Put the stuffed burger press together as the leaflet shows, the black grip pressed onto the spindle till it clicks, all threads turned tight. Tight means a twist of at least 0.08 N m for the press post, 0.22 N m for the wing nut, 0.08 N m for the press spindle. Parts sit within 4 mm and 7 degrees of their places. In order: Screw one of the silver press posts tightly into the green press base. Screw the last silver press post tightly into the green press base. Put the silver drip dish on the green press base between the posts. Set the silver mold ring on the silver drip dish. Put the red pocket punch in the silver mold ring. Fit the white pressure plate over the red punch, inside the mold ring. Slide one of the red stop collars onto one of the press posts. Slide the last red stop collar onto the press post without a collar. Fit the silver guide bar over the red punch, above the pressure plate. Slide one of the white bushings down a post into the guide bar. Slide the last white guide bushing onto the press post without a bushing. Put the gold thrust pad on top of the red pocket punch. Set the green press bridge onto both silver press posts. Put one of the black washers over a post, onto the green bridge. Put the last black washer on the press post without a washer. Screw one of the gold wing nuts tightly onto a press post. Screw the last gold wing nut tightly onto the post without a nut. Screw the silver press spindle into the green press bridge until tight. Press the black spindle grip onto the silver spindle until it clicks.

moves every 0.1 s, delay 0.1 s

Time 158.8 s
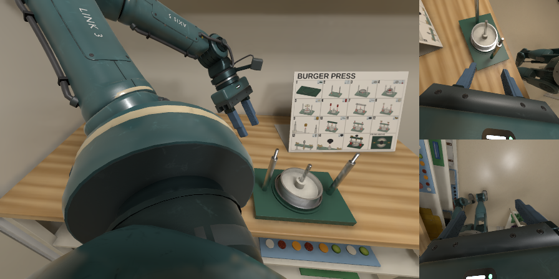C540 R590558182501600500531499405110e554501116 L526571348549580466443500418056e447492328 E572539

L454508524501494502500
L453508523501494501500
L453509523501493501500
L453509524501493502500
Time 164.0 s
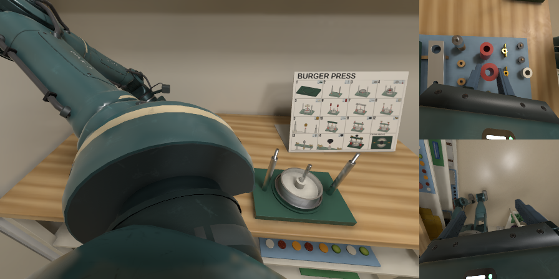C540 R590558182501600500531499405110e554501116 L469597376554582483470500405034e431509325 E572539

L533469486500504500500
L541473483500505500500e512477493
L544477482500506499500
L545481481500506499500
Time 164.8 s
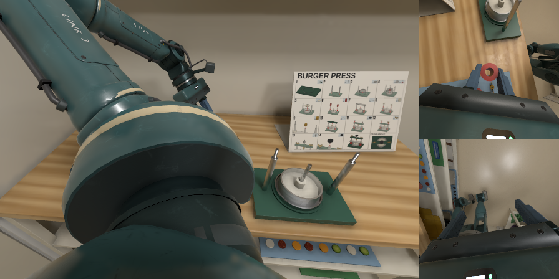C540 R590558182501600500531499405110e554501116 L504577361550583476456500410034e440494322 E572539

L547485480499506499500
L547486481500506500500e507506515
L546486481500505500500e506511518
L546485481500505499500e515504518
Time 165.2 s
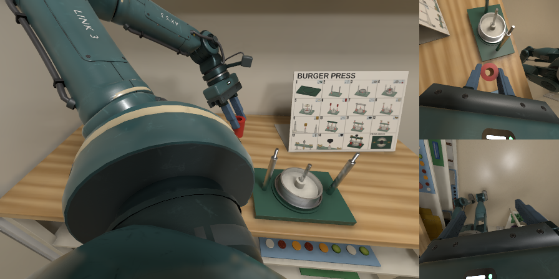C540 R590558182501600500531499405110e554501116 L525570353547583471447500415034e445493327 E572539

L546485481500505499500
L546485481500505499500
L547485481500506499500
L546485482500506499500e535496517
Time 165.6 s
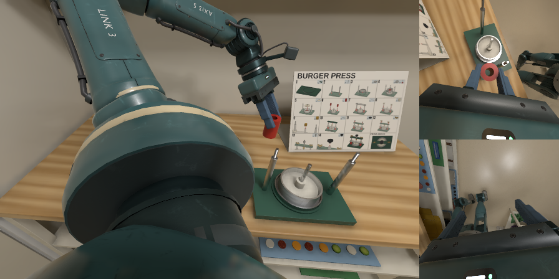C540 R590558182501600500531499405110e554501116 L546564344545583467440500420034e454493335 E572539

L546486482499505500500e538494513
L547485481499505499500e541495511
L547486481500506499500
L548487482500506499500
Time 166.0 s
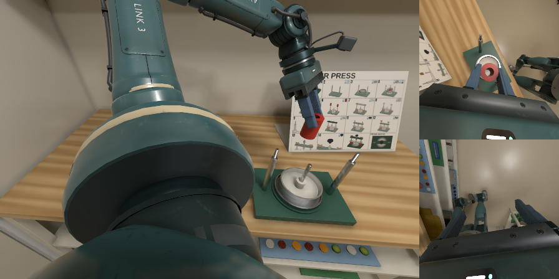C540 R590558182501600500531499405110e554501116 L566558335541583462433500426034e471491341 E572539

L547492482500505499500
L545502482500505499500e546504504
L540512484500505499500e542509505
L526516491
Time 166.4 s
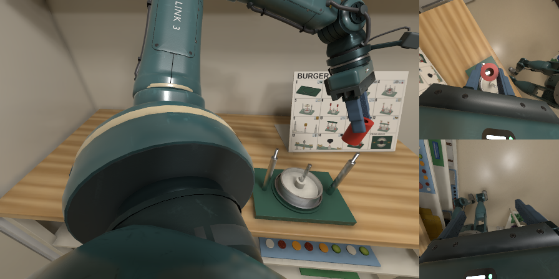C540 R590558182501600500531499405110e554501116 L586556327537583459427499432034e491490343 E572539

L510515497
L502508500
L500503501
hold
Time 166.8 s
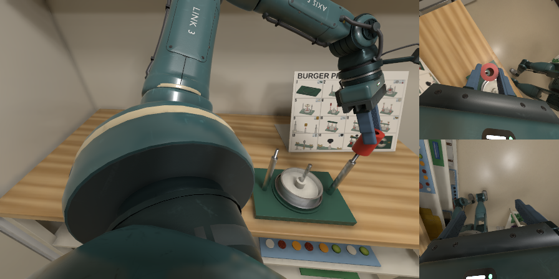C540 R590558182501600500531499405110e554501116 L591561325538583459426500433034e499492344 E572539

hold
hold
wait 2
L500506500
L499511500
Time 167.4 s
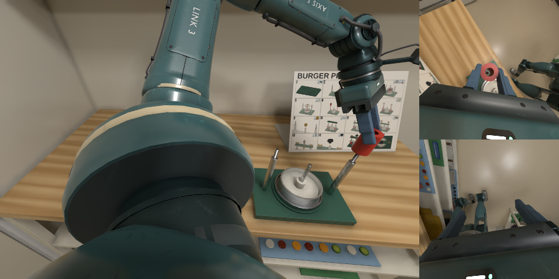C540 R590558182501600500531499405110e554501116 L591562325538583459426500433034e499492344 E572539

L499513500
L500513499
L500514500
L500512500
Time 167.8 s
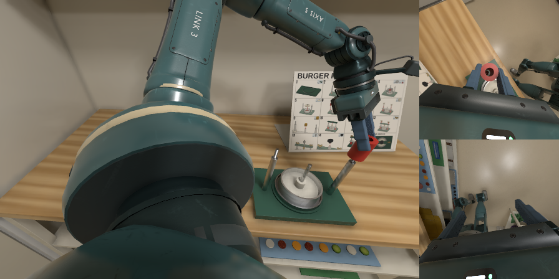C540 R590558182501600500531499405110e554501116 L591567325538583459426500433034e501494345 E572539

L500509500
L500505500
L500503500
L500502500
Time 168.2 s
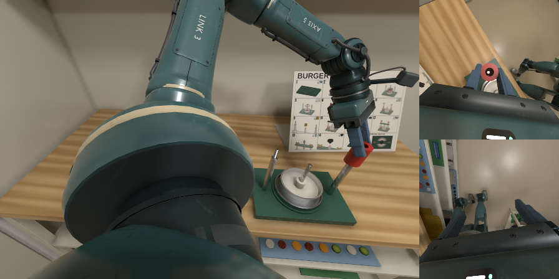C540 R590558182501600500531499405110e554501116 L591571325538583459426500433034e502496346 E572539

L500502500
L500502500
hold
hold
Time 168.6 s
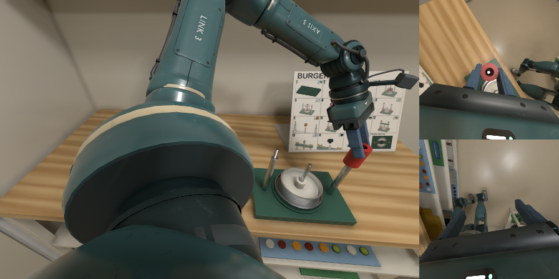C540 R590558182501600500531499405110e554501116 L591572325538583459426500433034e502496346 E572539

hold
L500511500
L499521500
L499525500
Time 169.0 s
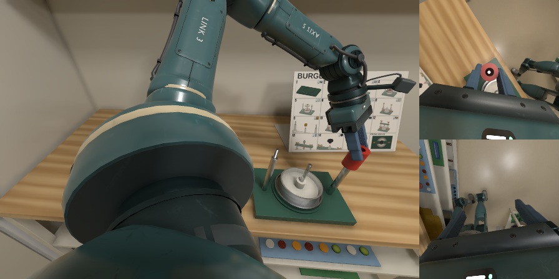C540 R590558182501600500531499405110e554501116 L591576325537583459426500433034e503497347 E572539

L500524500
L500523500
L500523500
L500524500
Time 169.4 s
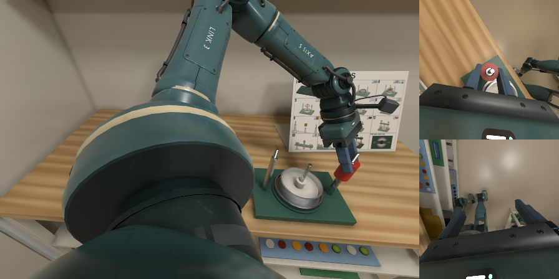C540 R590558182501600500531499405110e554501116 L591586325538583459426500433034e506501349 E572539

L500524501
L500523501
L500524500
L500524500
